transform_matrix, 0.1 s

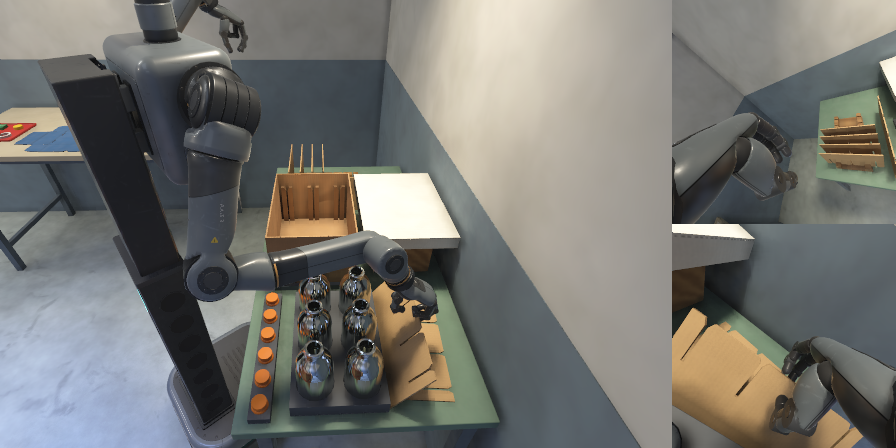R 333 -488 124, -9 6 -99, 79 -60 -11, 32, tips 17 24 108, 26 71 109, 6 73 124, -13 40 67. L 408 449 567, 0 0 -100, -100 0 0, 22, tips 17 -28 123, 25 -66 124, 6 -66 125, -13 -40 67. Base. Camera -174 -799 832, 51 61 -61, 77 -64 1
right matrix: 0.603 0.793 -0.088 0.333 0.798 -0.600 0.058 -0.488 -0.006 -0.105 -0.994 0.124; gripper: 0.032; thumb: 0.017 0.024 0.108; index: 0.026 0.071 0.109; middle: 0.006 0.073 0.124; ring: -0.013 0.040 0.067
left matrix: 0.000 -1.000 -0.001 0.408 -1.000 0.000 -0.001 0.449 0.001 0.001 -1.000 0.567; gripper: 0.022; thumb: 0.017 -0.028 0.123; index: 0.025 -0.066 0.124; middle: 0.006 -0.066 0.125; ring: -0.013 -0.040 0.067
base: 0.000 0.000 0.000

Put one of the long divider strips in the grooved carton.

right matrix: 0.602 0.793 -0.094 0.318 0.798 -0.599 0.063 -0.477 -0.007 -0.113 -0.994 0.134; gripper: 0.031; thumb: 0.017 0.023 0.108; index: 0.026 0.069 0.109; middle: 0.006 0.074 0.125; ring: -0.013 0.040 0.066
left thumb: 0.017 -0.027 0.124; index: 0.025 -0.065 0.124
